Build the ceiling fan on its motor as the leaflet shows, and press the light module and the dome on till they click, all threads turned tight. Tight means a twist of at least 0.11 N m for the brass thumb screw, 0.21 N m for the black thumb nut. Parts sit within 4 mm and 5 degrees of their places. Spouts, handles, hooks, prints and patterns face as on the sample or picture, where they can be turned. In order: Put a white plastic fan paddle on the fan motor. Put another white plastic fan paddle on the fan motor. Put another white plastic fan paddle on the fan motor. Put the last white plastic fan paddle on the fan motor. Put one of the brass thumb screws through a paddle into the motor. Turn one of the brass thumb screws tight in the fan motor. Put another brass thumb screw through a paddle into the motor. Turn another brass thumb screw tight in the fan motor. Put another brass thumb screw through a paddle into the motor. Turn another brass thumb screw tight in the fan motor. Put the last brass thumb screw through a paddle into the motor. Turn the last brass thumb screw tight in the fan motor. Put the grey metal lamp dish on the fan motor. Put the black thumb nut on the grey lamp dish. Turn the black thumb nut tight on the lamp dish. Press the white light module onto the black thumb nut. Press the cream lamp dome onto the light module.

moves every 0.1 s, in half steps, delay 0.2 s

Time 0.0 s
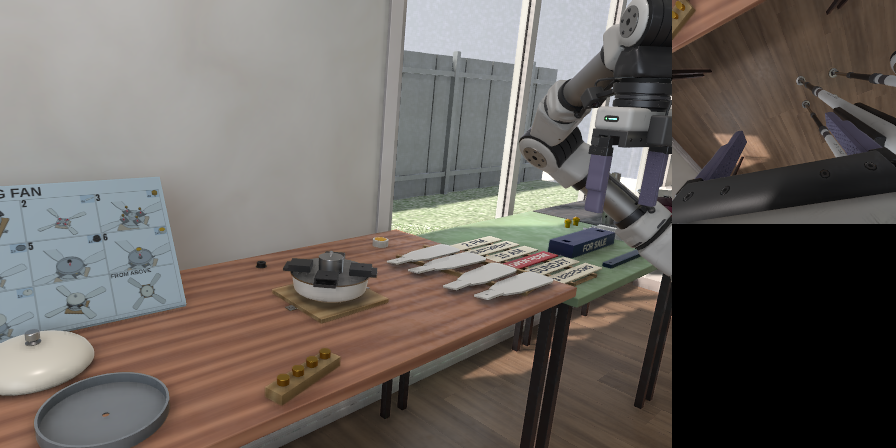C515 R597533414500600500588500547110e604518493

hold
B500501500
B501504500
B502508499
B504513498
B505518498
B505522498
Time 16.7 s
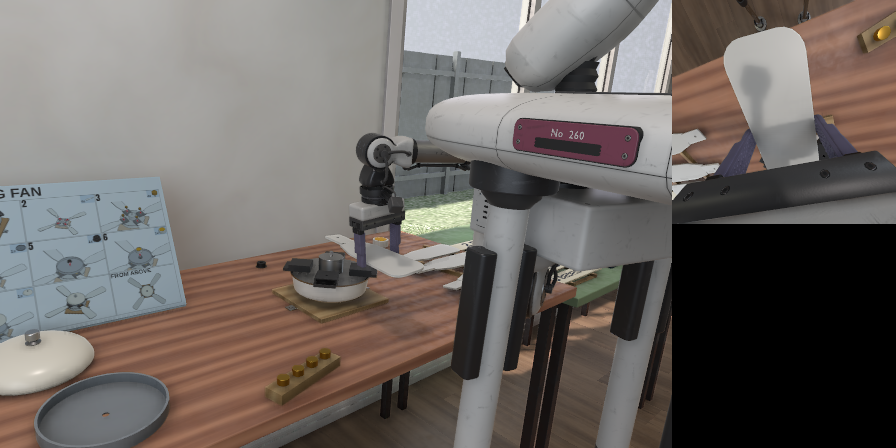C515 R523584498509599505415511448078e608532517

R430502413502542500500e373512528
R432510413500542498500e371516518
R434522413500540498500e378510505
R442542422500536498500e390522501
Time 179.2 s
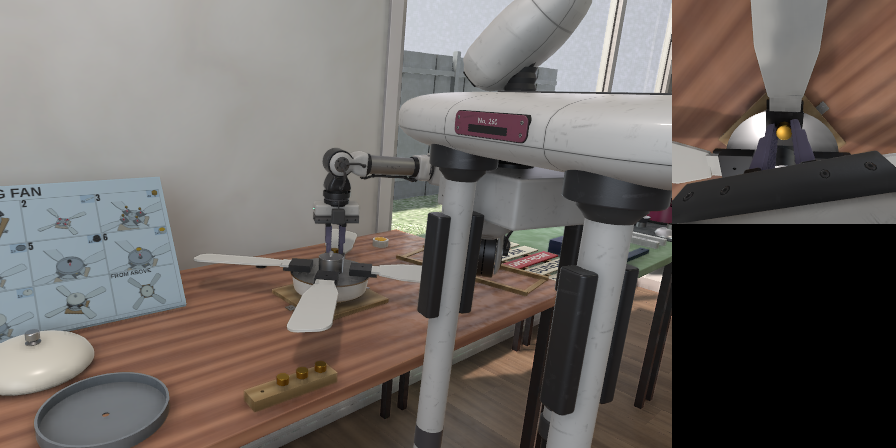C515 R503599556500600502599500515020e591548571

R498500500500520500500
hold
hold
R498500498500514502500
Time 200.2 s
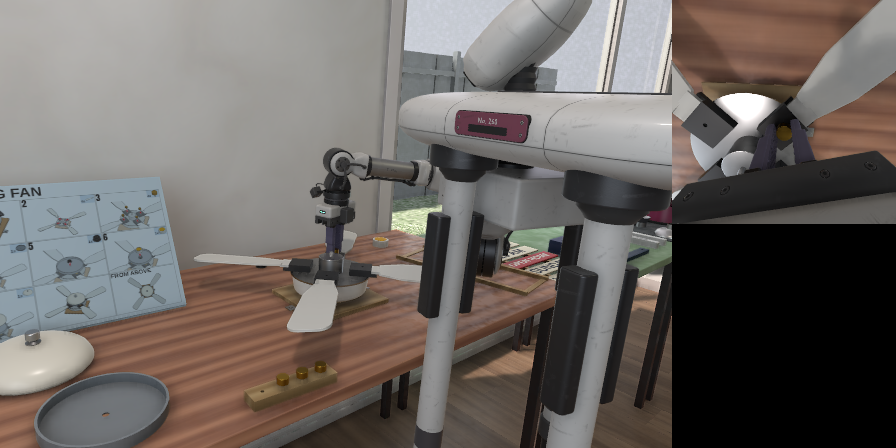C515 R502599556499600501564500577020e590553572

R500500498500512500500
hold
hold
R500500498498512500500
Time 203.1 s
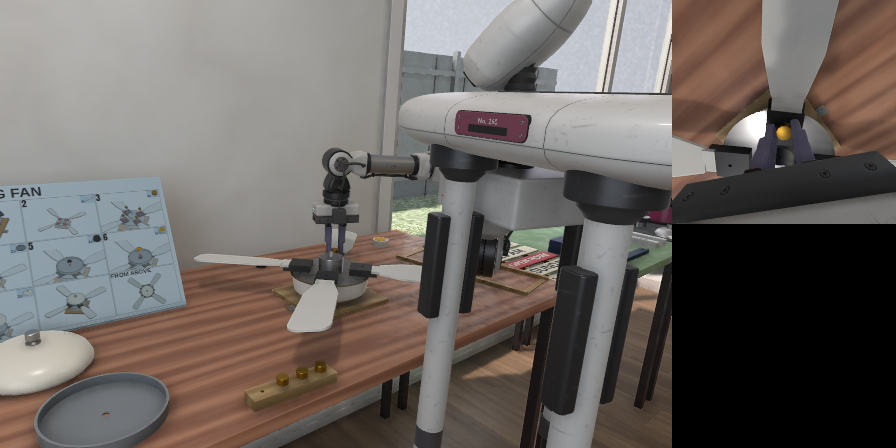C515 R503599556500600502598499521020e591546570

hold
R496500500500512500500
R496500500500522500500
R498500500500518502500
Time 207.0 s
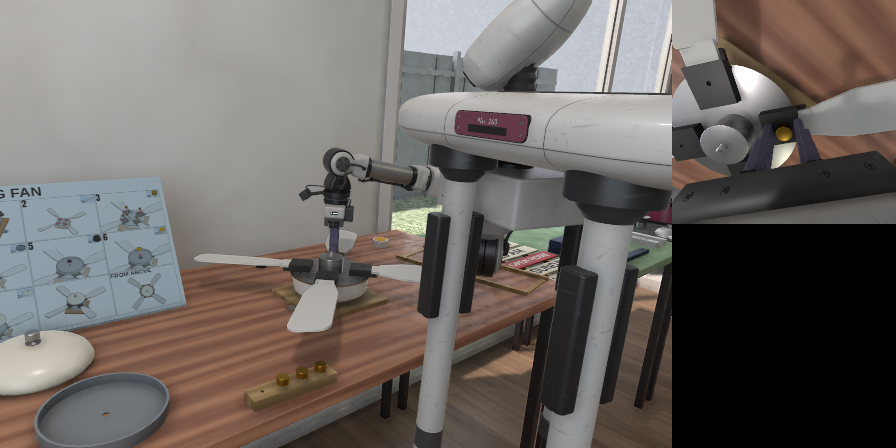C515 R502599556498600501508500600028e589559573

R500500500500618500500
R500500500500622500500
R500500500500490500500
hold
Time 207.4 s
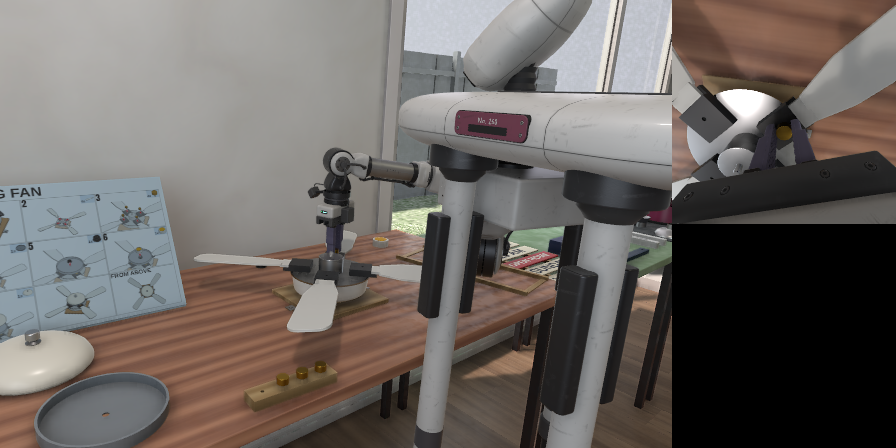C515 R502599556499600501562499579021e590554572

hold
R500500500500496500490
hold
R500500500500502500500
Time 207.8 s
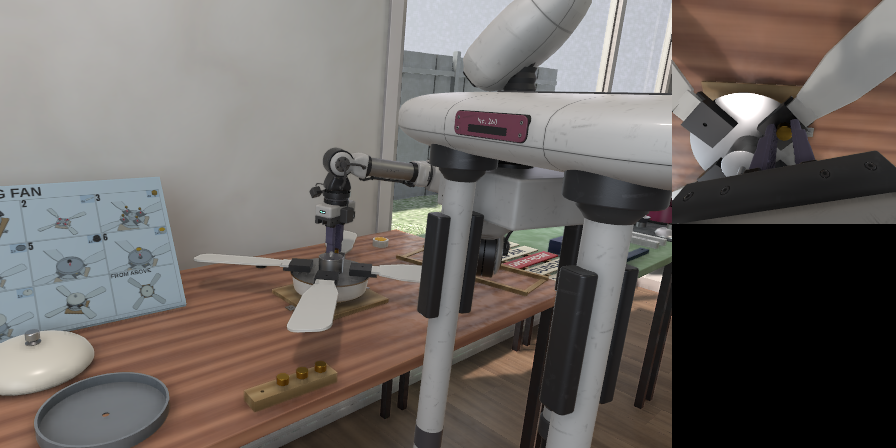C515 R502599556499600501558499581020e590554573

R500500500500526500500
R500500500500556500500
R500500500500566500500
R500500498500558500500
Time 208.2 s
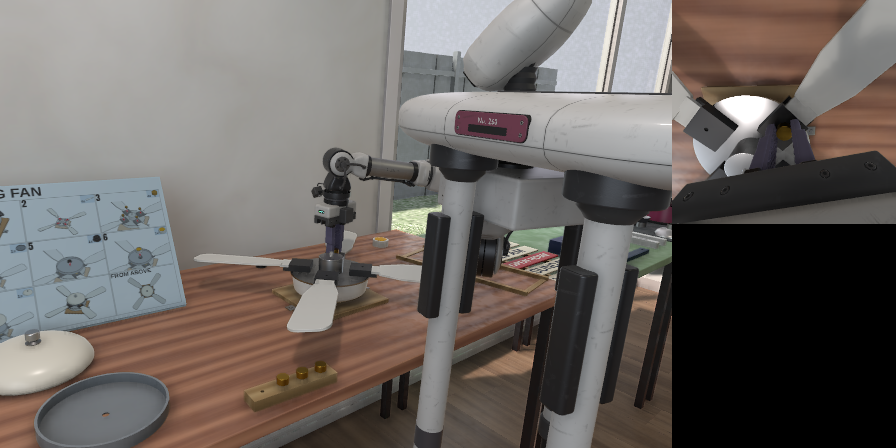C515 R502599556499600502568499573020e590554572

R500500498500536500500
hold
hold
R498500498500514500500
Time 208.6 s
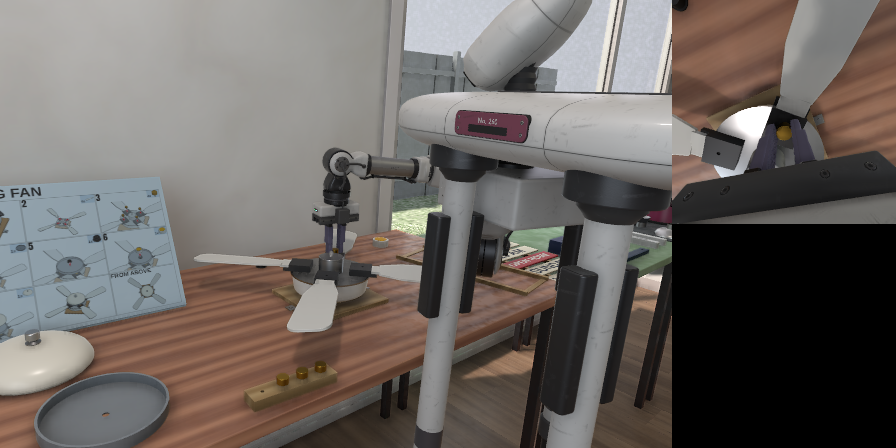C515 R503599556500600502589499546020e591550572

R498500498500524500500
R498500498500518500500
hold
hold
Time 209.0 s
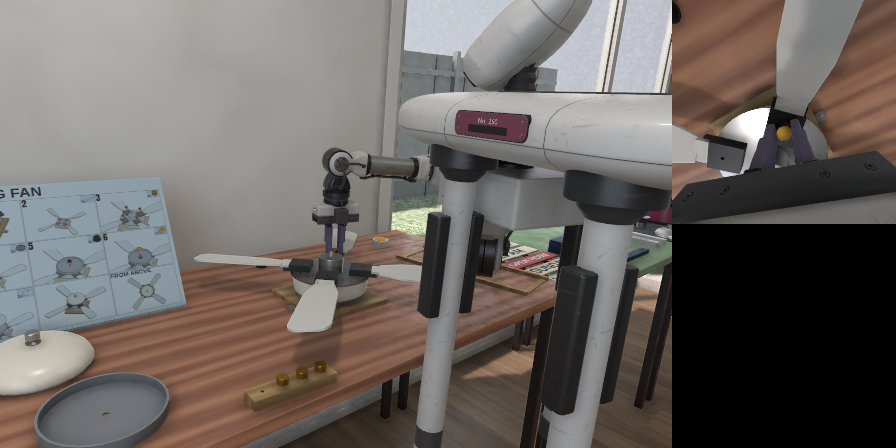C515 R503599556500600502593499537020e590549571

R498500498500512500500
R498500498500522500500
R498500498500518500500
hold
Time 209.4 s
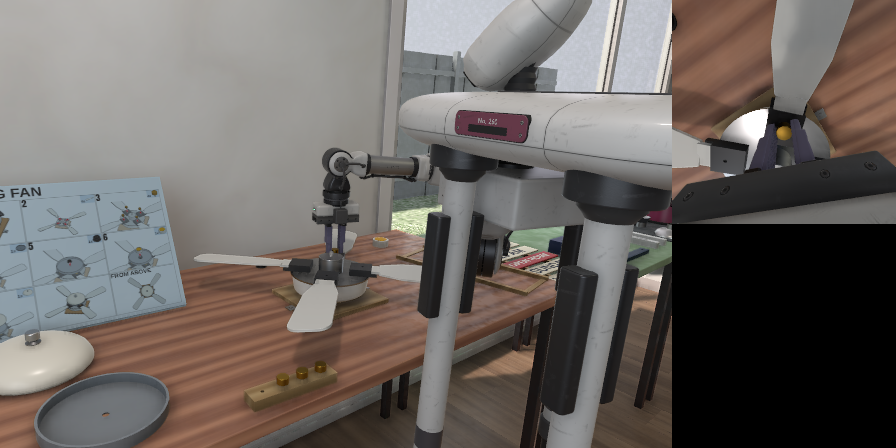C515 R503599556501600502595499530020e590548571

hold
R498500500500512502500
R498500500500522502500
R498500498500518500500
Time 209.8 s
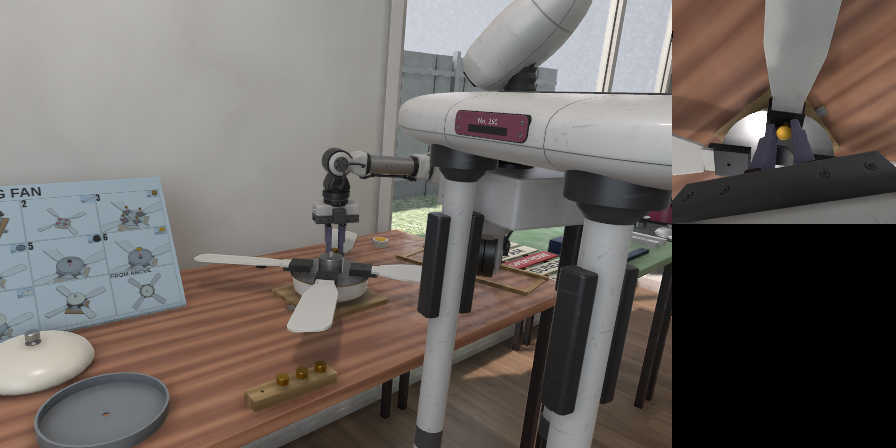C515 R503599556501600502597499524020e590548571

R498500498
hold
hold
R498500498498512500500
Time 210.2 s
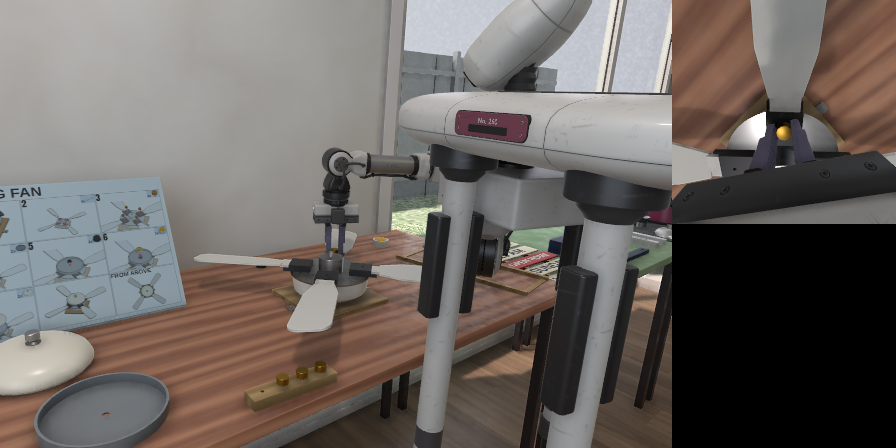C515 R503599556501600502599499514020e591546571

R498500498498522500500
R498500498500518500500
hold
R498500500500502502500
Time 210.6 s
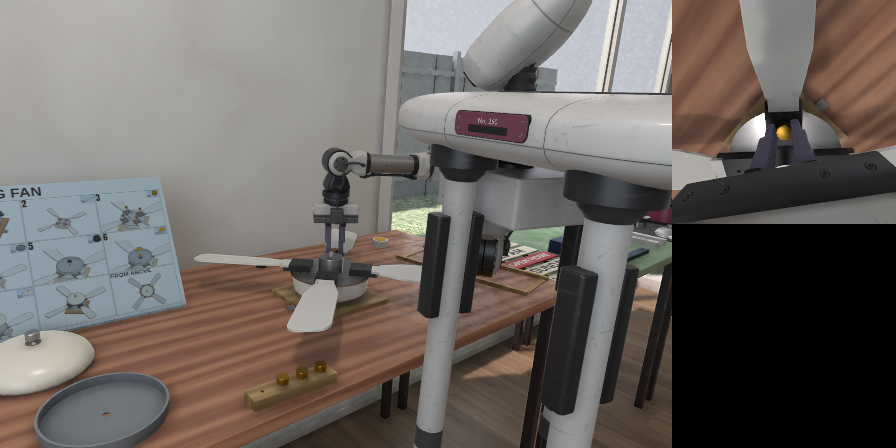C515 R503599556501600501600499505020e591546570

hold
R498500500500502502500
R498500500500512502500
R498500500500522502500
R498500500500518500500
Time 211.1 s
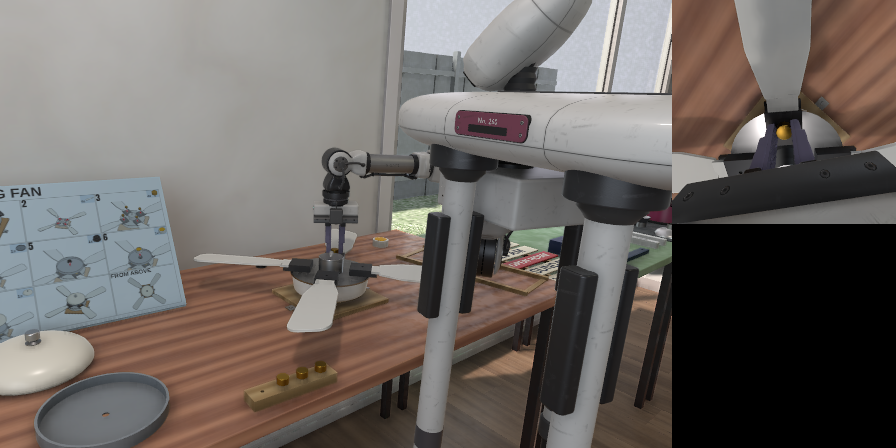C515 R503599556501600502600499503020e591545570

R498500500500508500500
hold
hold
R498500500500512500500
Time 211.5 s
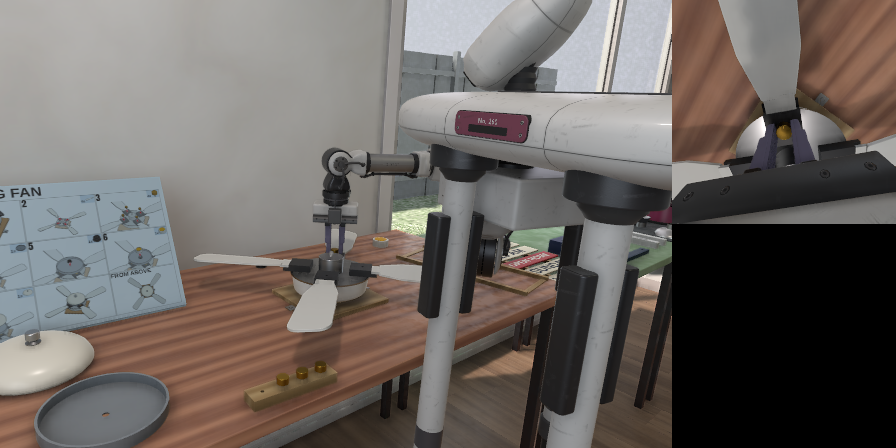C515 R503599556501600502600499493020e591544570

R498500500500524500500
R498500500500518500500
hold
hold
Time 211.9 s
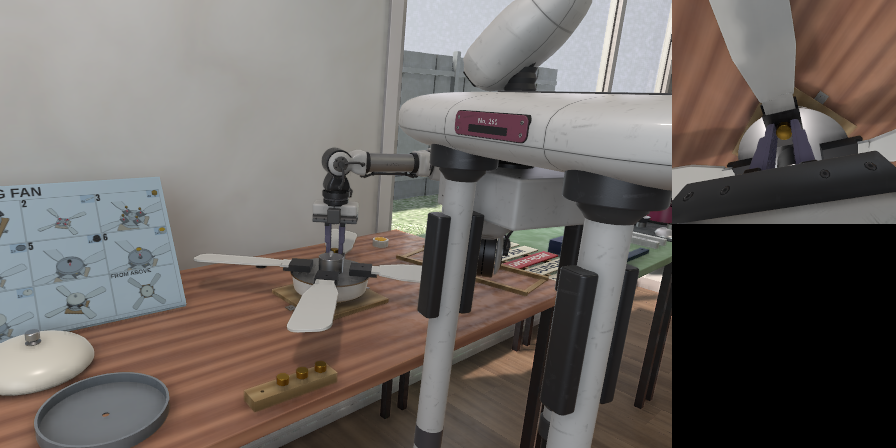C515 R503599556501600501599499485020e591543570

R496500500500514502500
R496500500500524502500
R498500498500520500500
hold
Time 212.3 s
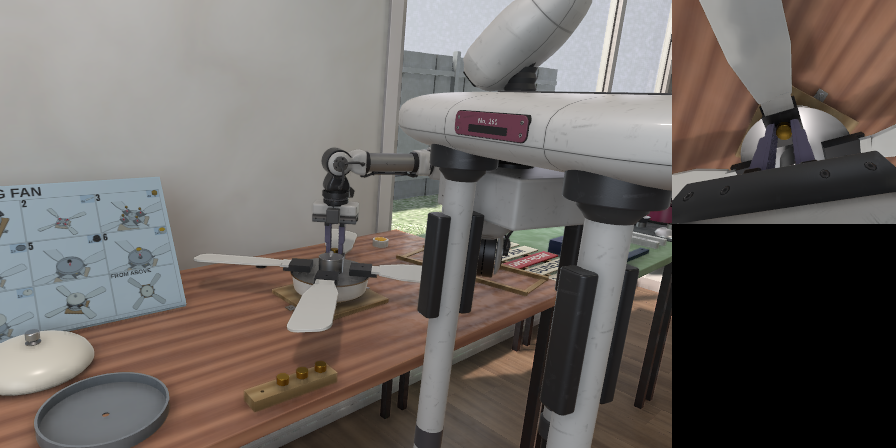C515 R503599556501600501598499479020e591543569

hold
R500500500500500500500
hold
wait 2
R500500500500500500510
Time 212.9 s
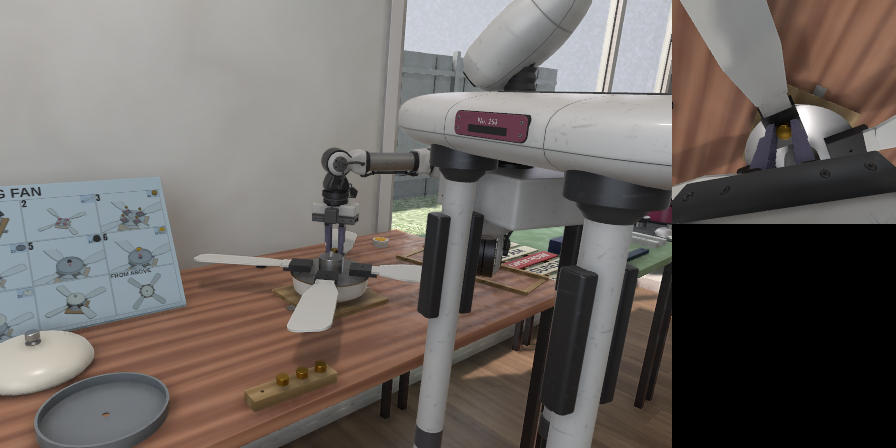C515 R503599556502600501596499471020e591542569

R500500500500500500508
hold
hold
hold
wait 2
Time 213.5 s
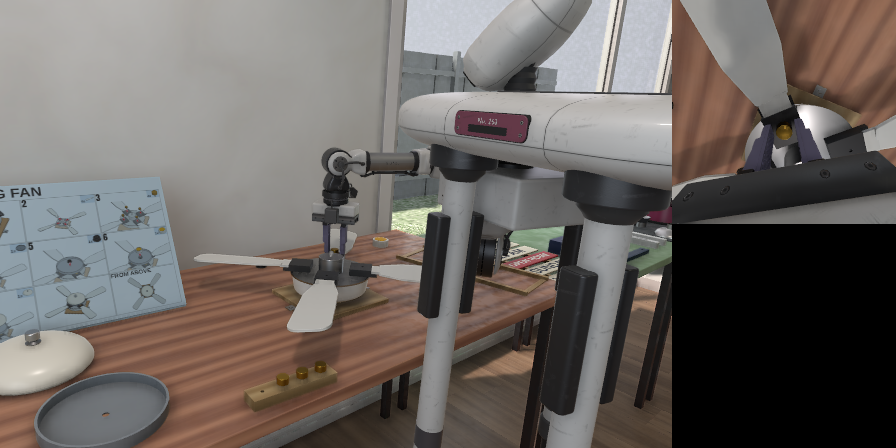C515 R503599556502600501596499471030e591542569

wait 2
R498500500500452502500
R496500500500402502500
R498500500500380500500
R498500500500378500500
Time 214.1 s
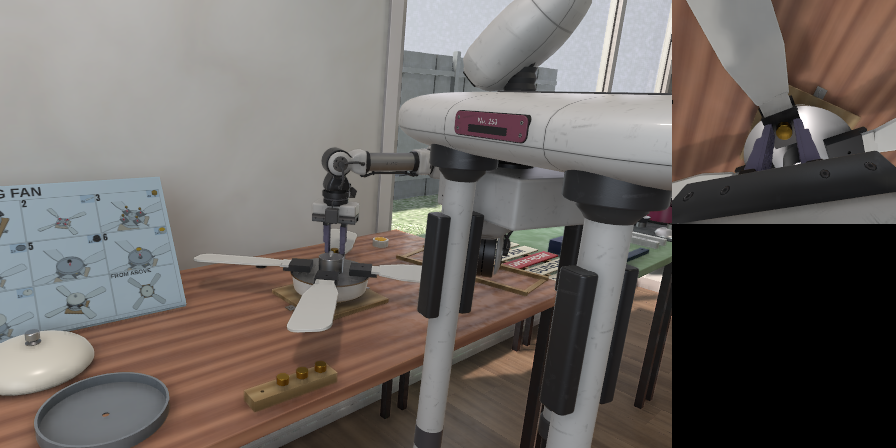C515 R503599556501600502599499483028e591543570

R498500500500378500500
R500502500500380500500
R500502500500380500500
R500500500500386500500
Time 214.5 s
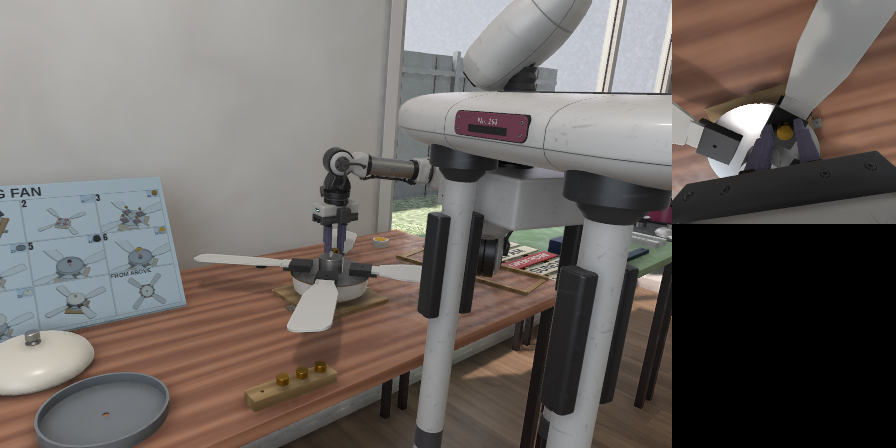C515 R502599556499600502575500566028e590553572

R500500500500428498500
R500500500500474500500
R500500500500496500500
hold
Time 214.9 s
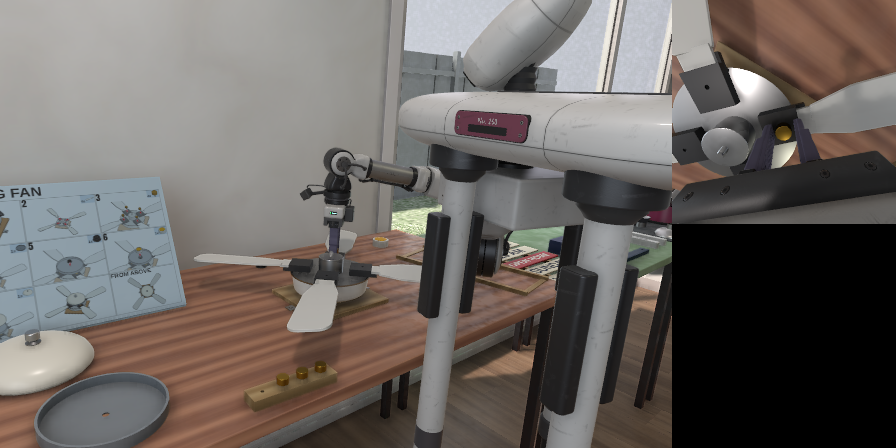C515 R502599556499600500509500600028e589560574

R500496500
R500472498
R499448488e500448492
R492442456500498500500e489422486
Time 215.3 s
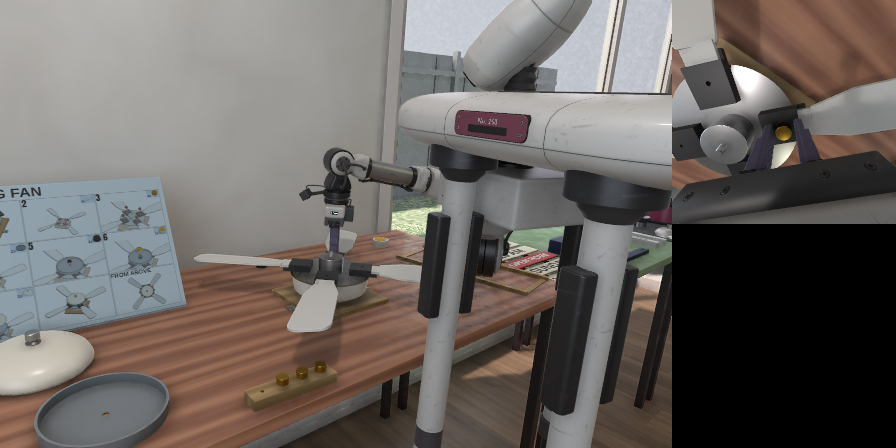C515 R502598556498600500509500600028e589560574

R487450423500496500500e471432489
R483470399500494500500
R483486391500494500500
R481494389500494498500
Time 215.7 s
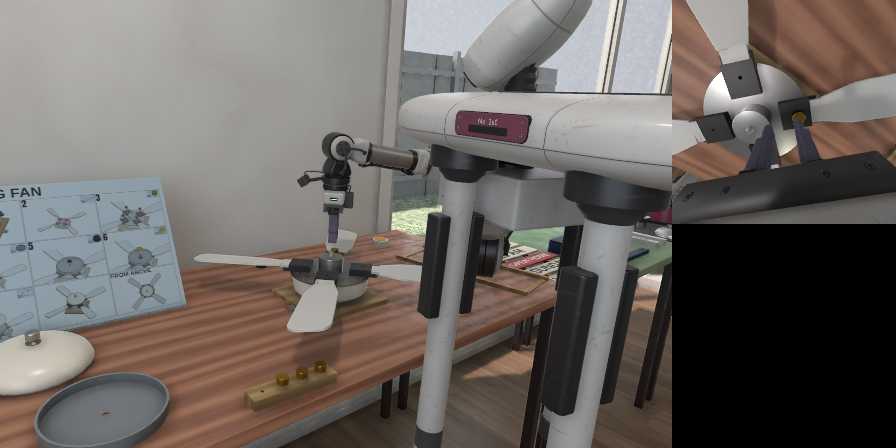C515 R501588547498600501508499600028e586547572

R481498389e420484500
R481500389498496500500e416486496
R481500389498494500500e415474488
R481500389498494500500e413462476
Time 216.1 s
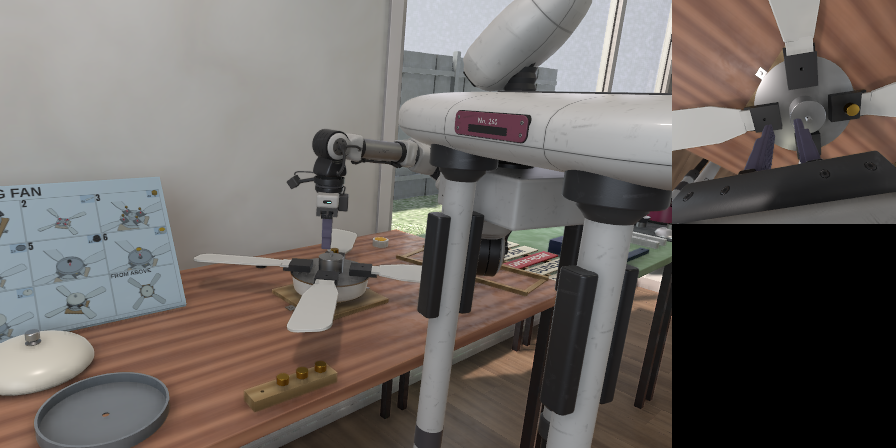C515 R497586523499600501504499600028e572541571

R481500389498494500500e403476474
R481500391498494500500e387502473
R481500389500494500500e378510465
R481500389500494500500e384500451
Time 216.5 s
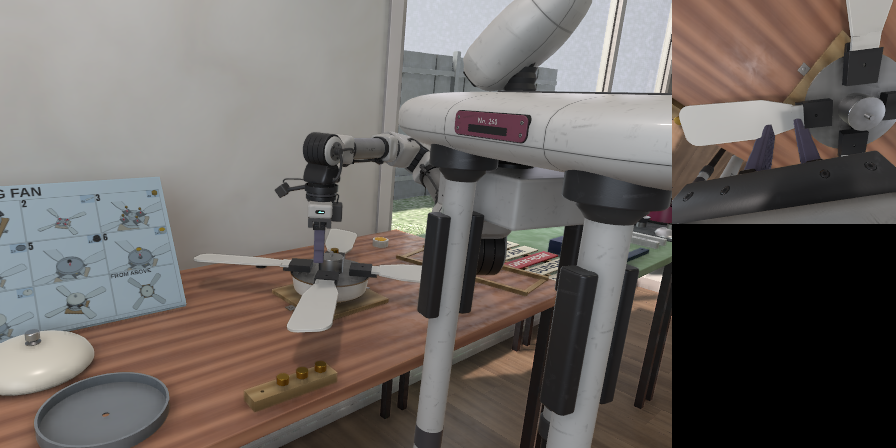C515 R493586500499600501500499600028e553535567

R481500389498494500500e385506443
R481500391498494500500e393502435
R481502391e395508425
R483504389500496500500e398514416
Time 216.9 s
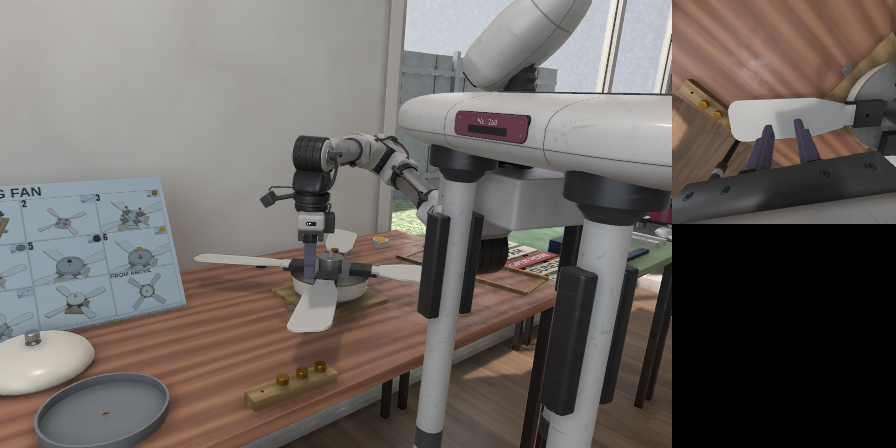C515 R489585476499600500495499600028e527536557

R483512389498494500500e410512412
R481524393498494500500e426502409
R484540401498494500500
R486562421
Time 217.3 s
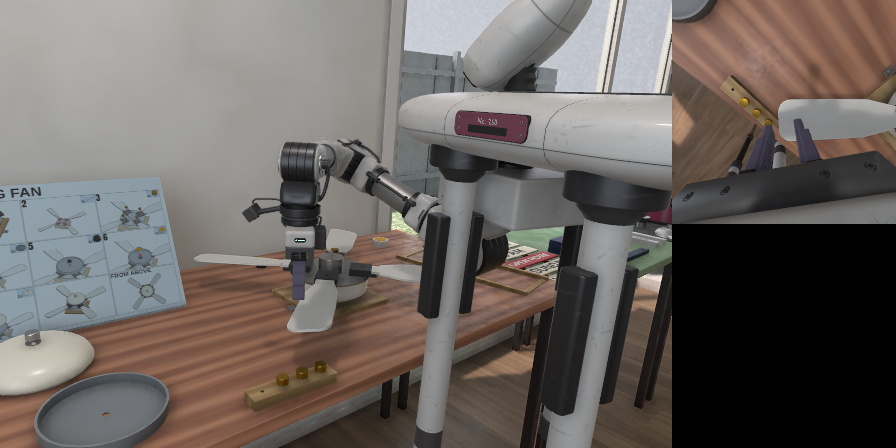C515 R485587452500600500492500600028e506538539

R489578442498498500500
R495576468
R497560488
R500532498
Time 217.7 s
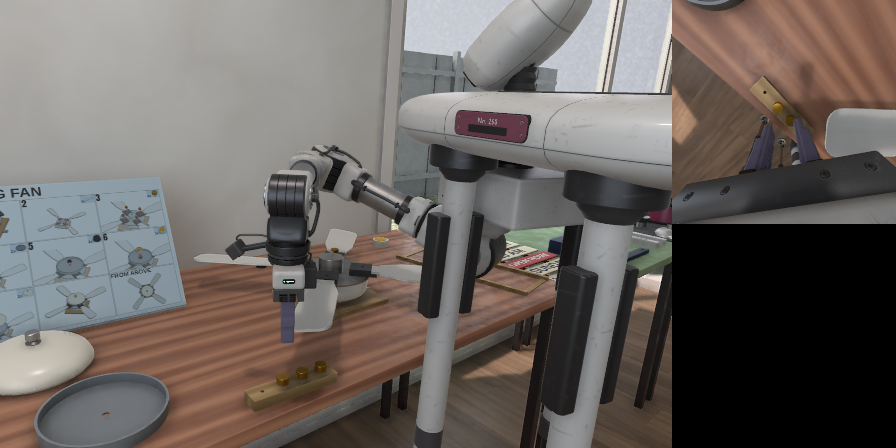C515 R482599435500600500489500599028e495541524

R500510500
hold
hold
R496520502
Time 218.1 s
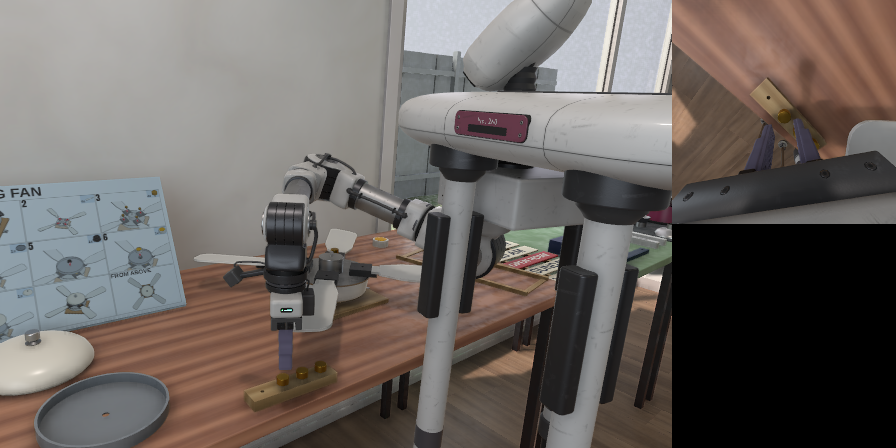C515 R482607433500600500489500599028e493544522

R494540502502500500500
R496546500
R498536500
R500520500
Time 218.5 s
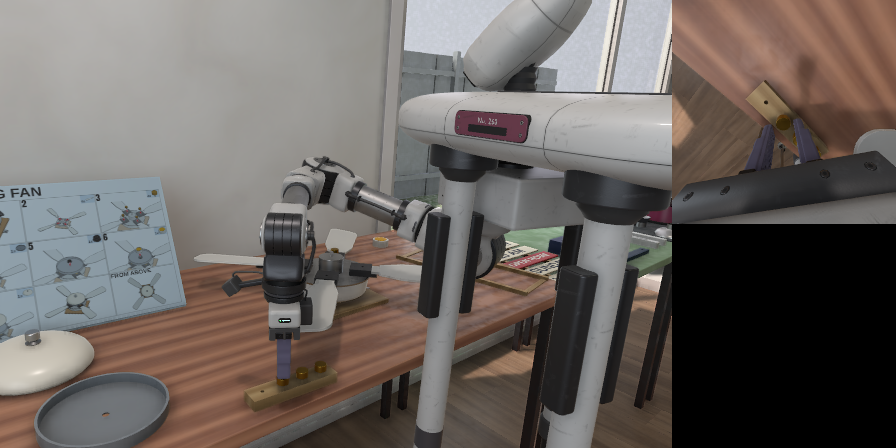C515 R481612433500600500489500599028e492546522

hold
R500500500
R500500500500500500484
hold
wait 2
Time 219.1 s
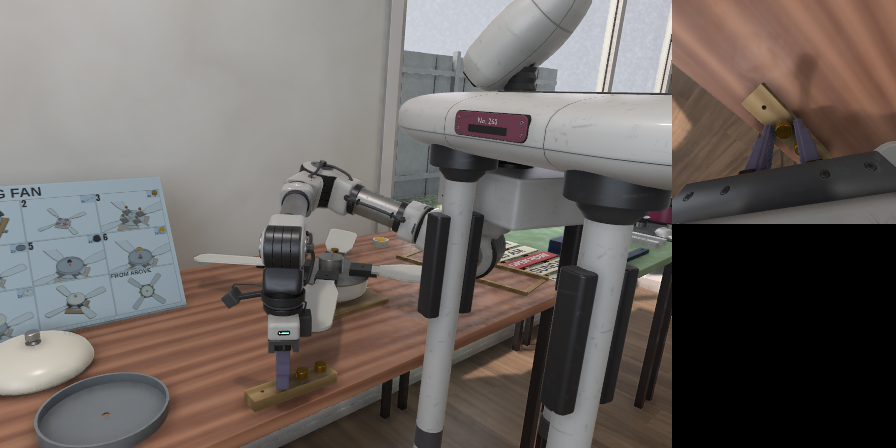C515 R481616433500600500489500599028e491548522

hold
hold
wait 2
R500472500
R500440502
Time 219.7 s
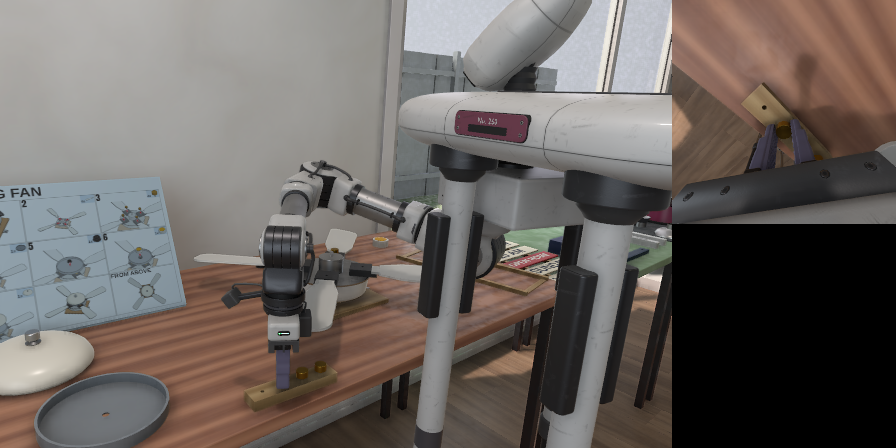C515 R481616433500600501489500599020e491548522

R500414508
R501400516
R506398534
R508406552
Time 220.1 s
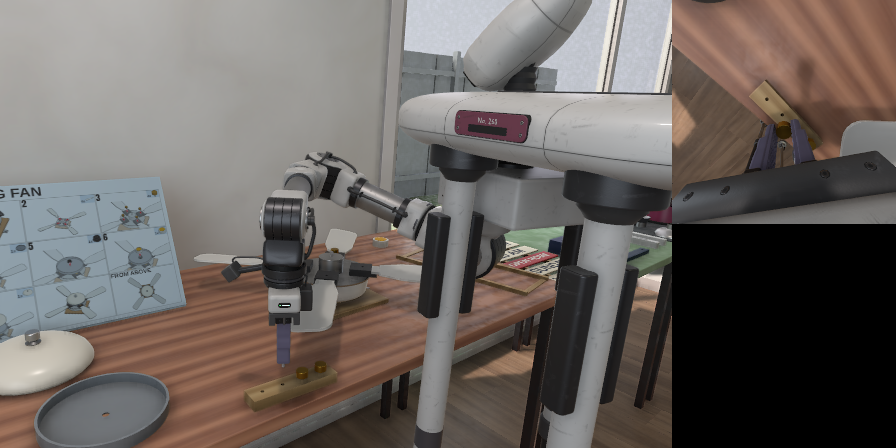C515 R481602434500600500489500599020e493544523

R511424574
R512444590
R515468603500502500500
R517488609
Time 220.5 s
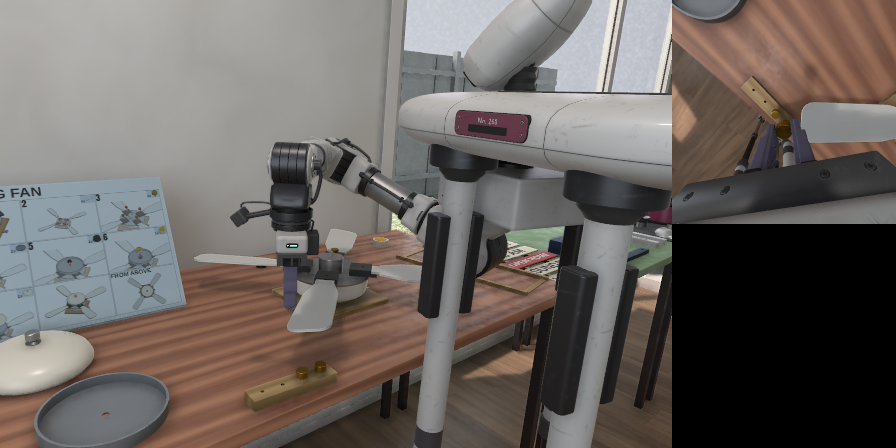C515 R483584447500600500489500599020e501536532

R517498611
R517500611
R517502611e587524572
R517502611502502500500e607500565
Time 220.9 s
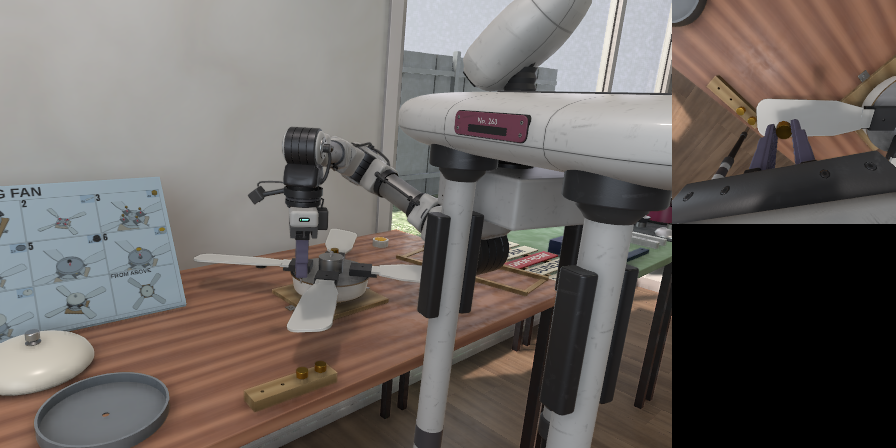C515 R486581470500600500490500599020e516540550

R519500611e609504557
R523500609e612502547
R529502607e618502539
R535500605500502500500e623494527
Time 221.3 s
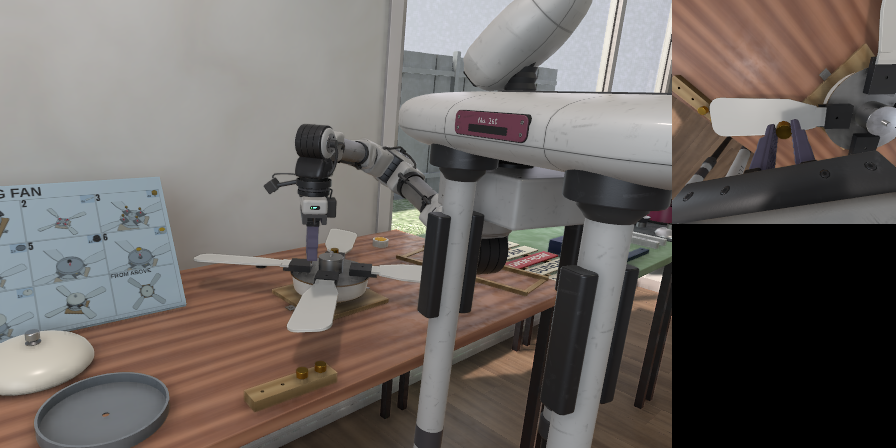C515 R491581494500600500490500600020e537543565

R545498602e625500518
R554500598e619518515
R568502585e626514504
R577506575502502498500e630506492
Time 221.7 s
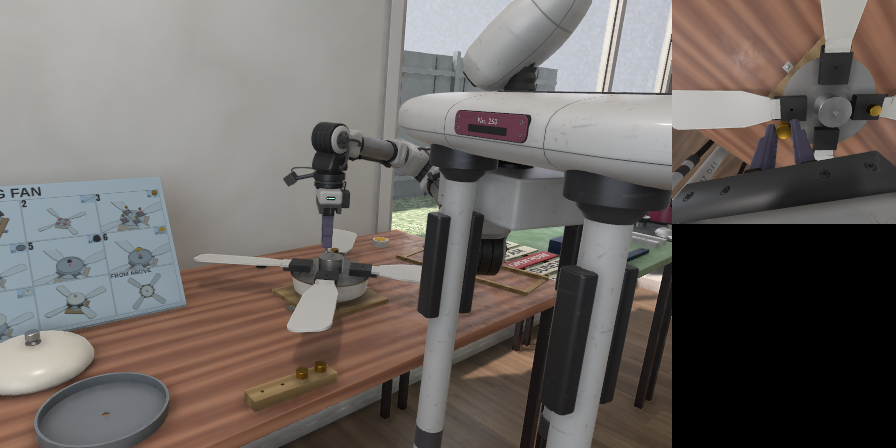C515 R499581516499600500491500600020e563544572

R579522563502502498500e618524489
R570540553
R546552534
R521550515
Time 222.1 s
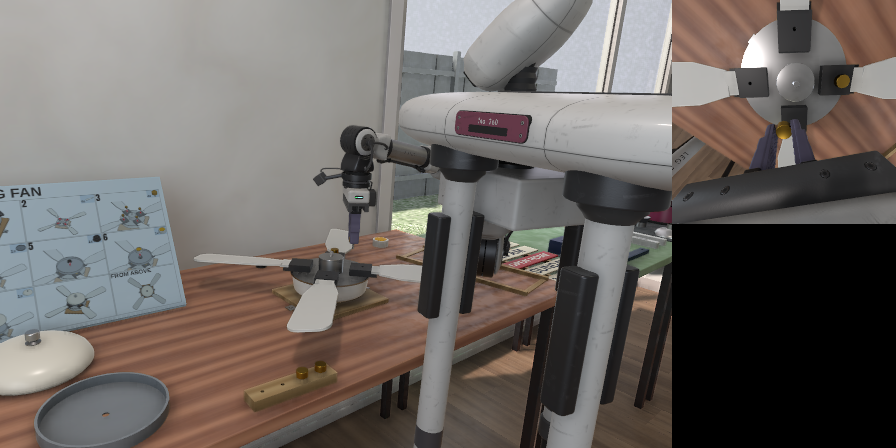C515 R515584531500600500492500600020e589548571

R504530502
R500510500
hold
hold
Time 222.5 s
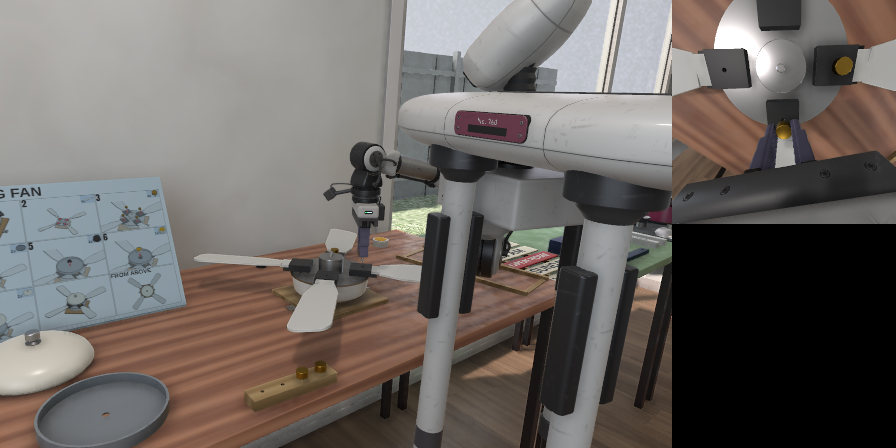C515 R519593534500600500492500600020e598557571

R500502500500492498500
R500506498502480494500
R498510498502476494500
R498512498
R500512500
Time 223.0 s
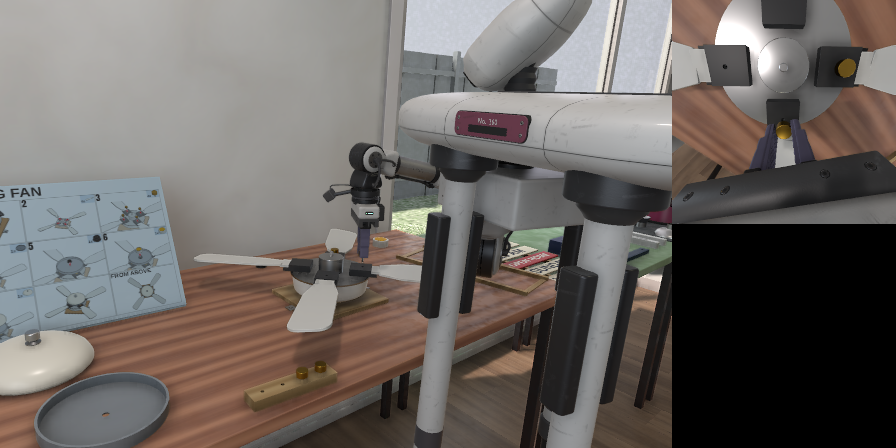C515 R519593534502600501485499599020e597557571

R500512500
R500512500500498500500
R500512500
R500500500500500500500
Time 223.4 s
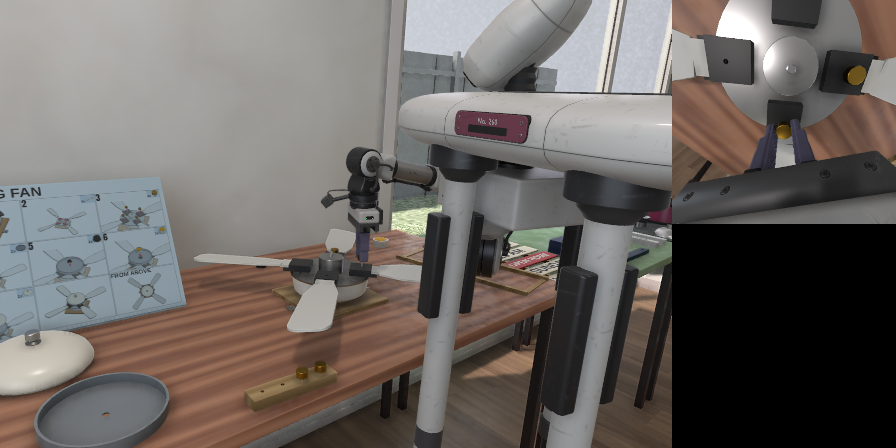C515 R519595534503600501479499598020e596559572

hold
hold
hold
hold
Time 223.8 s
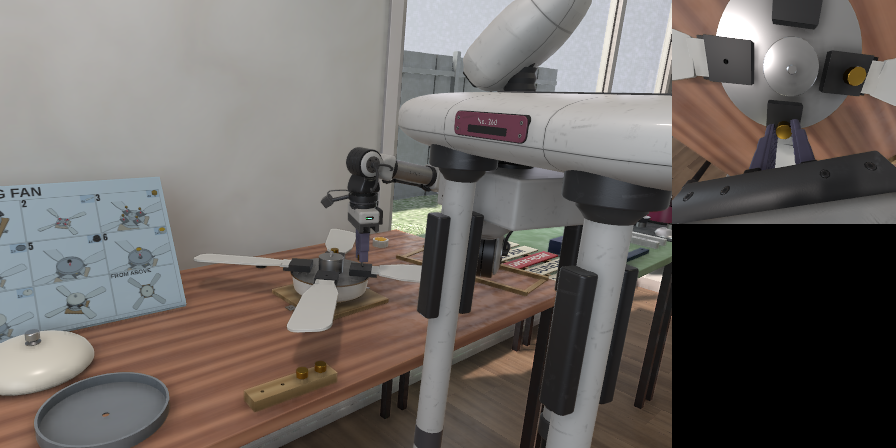C515 R519595534503600502479499598020e595559572

hold
hold
R500502500
R500504500
R500506500
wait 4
R498504500
R500504502
hold
R504506502
R504504500
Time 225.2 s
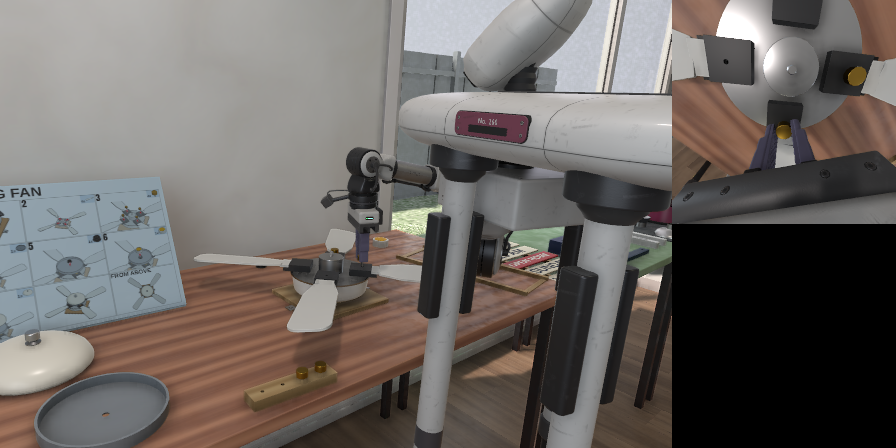C515 R519595534503600502479499598020e595559572

R502504498
R500502498
R500502500
R500504502
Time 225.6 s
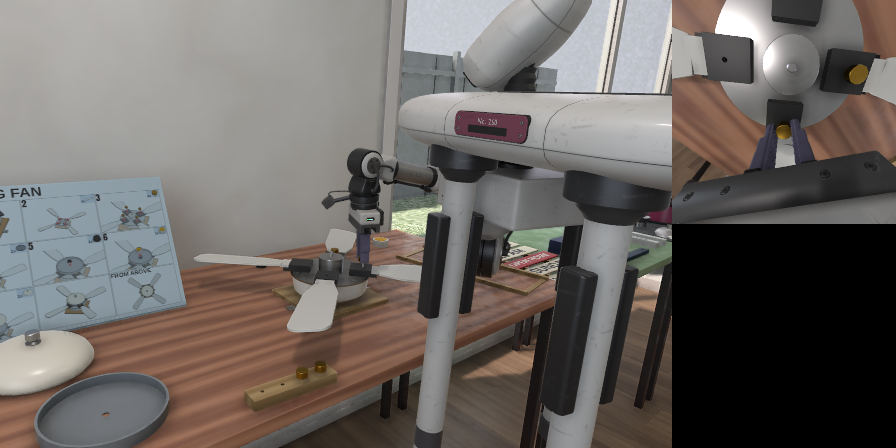C515 R520596534503600502479499598020e596559572

R500504502
R500504500
R500506500
R500506500
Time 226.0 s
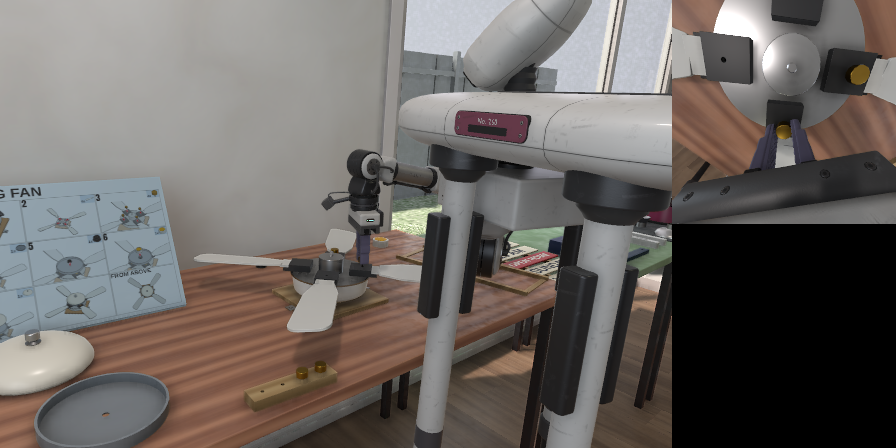C515 R520597534503600502479499598020e596560572

R500504500
R500504500
R500506500
hold
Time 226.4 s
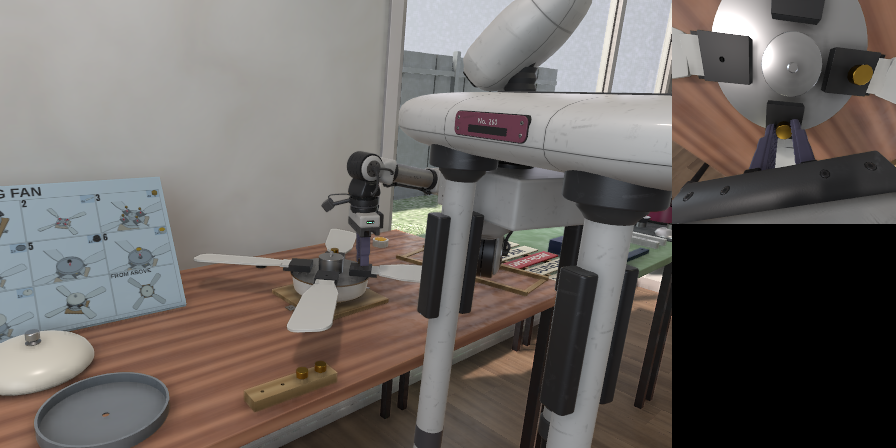C515 R520598534503600502479499598020e596560572

R500508500
hold
R500506500
hold
R500504500
R500504500498500498500
R500500500500500500500
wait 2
